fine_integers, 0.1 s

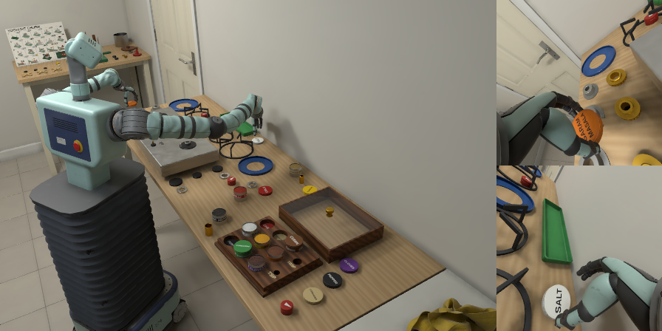R 683 -376 65, -1 0 -100, 97 26 -1, 69, tips 12 -2 104, 20 80 105, 6 81 105. L 625 394 92, 0 0 -100, -100 -4 0, 52, tips 13 -6 105, 20 -71 105, 5 -71 105. Base. Camera -918 -1328 969, 73 46 -51, 51 -86 -4
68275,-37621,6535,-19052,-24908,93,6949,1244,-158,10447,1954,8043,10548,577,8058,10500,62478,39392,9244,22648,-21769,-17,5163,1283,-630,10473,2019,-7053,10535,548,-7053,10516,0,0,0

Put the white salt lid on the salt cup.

68262,-37676,5450,-19092,-24958,98,6911,1252,-185,10440,1950,8037,10551,581,7997,10500,62440,39396,9271,22648,-21770,-8,3696,1366,-2510,10284,1912,-6129,10458,546,-6028,10342,3,5,3
